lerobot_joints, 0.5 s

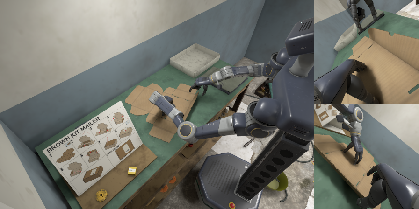R joints 60 51 -96 120 24 -64 39, 460 -101 933, 19 8 -98, 91 36 21, 49, tips 15 3 124, 15 90 125, 7 43 74, -10 40 66, -22 39 59. L joints 18 63 -68 43 94 -71 -77, 586 68 846, 1 -3 -100, -2 100 -3, 96, tips 15 9 124, 21 -103 125, 5 -102 126, -12 -103 122, -28 -102 103. Torso joints 594. Base. Camera 159 822 1840, 38 -56 -74, -83 -55 -1
{"right_j1.pos": 59.6, "right_j2.pos": 51.3, "right_j3.pos": -96.0, "right_j4.pos": 119.7, "right_j5.pos": 23.5, "right_j6.pos": -64.3, "right_j7.pos": 39.5, "right_grip.pos": 51, "right_thumb_x.pos": 14.9, "right_thumb_y.pos": 3.0, "right_thumb_z.pos": 124.4, "right_index_x.pos": 15.0, "right_index_y.pos": 89.9, "right_index_z.pos": 125.3, "right_middle_x.pos": 6.5, "right_middle_y.pos": 43.4, "right_middle_z.pos": 73.9, "right_ring_x.pos": -10.2, "right_ring_y.pos": 40.1, "right_ring_z.pos": 65.8, "right_little_x.pos": -21.6, "right_little_y.pos": 39.4, "right_little_z.pos": 59.5, "left_j1.pos": 18.3, "left_j2.pos": 62.7, "left_j3.pos": -68.0, "left_j4.pos": 42.8, "left_j5.pos": 93.8, "left_j6.pos": -71.1, "left_j7.pos": -76.8, "left_grip.pos": 100, "left_thumb_x.pos": 15.1, "left_thumb_y.pos": 9.0, "left_thumb_z.pos": 124.0, "left_index_x.pos": 21.0, "left_index_y.pos": -102.7, "left_index_z.pos": 125.2, "left_middle_x.pos": 4.7, "left_middle_y.pos": -101.8, "left_middle_z.pos": 125.6, "left_ring_x.pos": -12.5, "left_ring_y.pos": -102.9, "left_ring_z.pos": 121.6, "left_little_x.pos": -28.1, "left_little_y.pos": -102.3, "left_little_z.pos": 103.2, "t1.pos": 594.1, "forward.pos": 0.0, "left.pos": 0.0, "turn_left.pos": 0.0}

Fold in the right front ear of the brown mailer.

{"right_j1.pos": 71.3, "right_j2.pos": 54.6, "right_j3.pos": -104.3, "right_j4.pos": 111.9, "right_j5.pos": 37.0, "right_j6.pos": -42.3, "right_j7.pos": 19.7, "right_grip.pos": 50, "right_thumb_x.pos": 14.8, "right_thumb_y.pos": 2.9, "right_thumb_z.pos": 124.4, "right_index_x.pos": 15.3, "right_index_y.pos": 90.0, "right_index_z.pos": 125.4, "right_middle_x.pos": 6.5, "right_middle_y.pos": 43.5, "right_middle_z.pos": 73.2, "right_ring_x.pos": -10.4, "right_ring_y.pos": 40.4, "right_ring_z.pos": 65.8, "right_little_x.pos": -21.4, "right_little_y.pos": 39.4, "right_little_z.pos": 59.4, "left_j1.pos": 17.0, "left_j2.pos": 62.6, "left_j3.pos": -68.7, "left_j4.pos": 40.8, "left_j5.pos": 93.0, "left_j6.pos": -70.7, "left_j7.pos": -76.8, "left_grip.pos": 100, "left_thumb_x.pos": 15.1, "left_thumb_y.pos": 7.8, "left_thumb_z.pos": 124.4, "left_index_x.pos": 21.1, "left_index_y.pos": -103.2, "left_index_z.pos": 125.4, "left_middle_x.pos": 0.6, "left_middle_y.pos": -107.8, "left_middle_z.pos": 126.6, "left_ring_x.pos": -12.5, "left_ring_y.pos": -102.9, "left_ring_z.pos": 121.6, "left_little_x.pos": -28.1, "left_little_y.pos": -102.4, "left_little_z.pos": 103.2, "t1.pos": 592.7, "forward.pos": 0.0, "left.pos": 0.0, "turn_left.pos": 0.0}
